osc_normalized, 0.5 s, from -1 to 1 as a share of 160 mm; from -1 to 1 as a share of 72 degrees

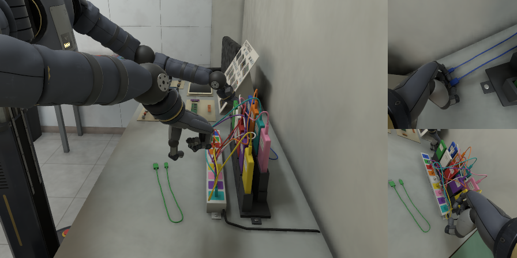R 426 -260 913, 0 0 -100, 82 57 0, 15, tips 17 26 107, 17 68 108, 6 44 74, -10 40 66, -21 40 59. L 688 240 739, 1 -14 -99, -100 -8 0, 10, tips 18 -29 106, 18 -65 107, 7 -44 74, -10 -40 67, -21 -39 60. Base. Camera 382 -842 1265, 9 90 -44, 100 -9 1

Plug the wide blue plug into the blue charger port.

[0.000, 0.000, 0.000, 0.000, 0.000, 0.000, 0.68, 0.000, 0.000, 0.000, 0.000, 0.000, 0.000, 0.000, 0.000, 0.000, 0.000, 0.000, 0.000, 0.000, 0.000, 0.000, -0.007, -0.001, -0.025, 0.000, 0.000, 0.000, 0.88, -0.001, -0.033, -0.002, 0.008, 0.025, 0.000, 0.000, 0.000, 0.000, 0.000, 0.000, 0.000, 0.000, 0.000, 0.000, 0.000, 0.000, 0.000]
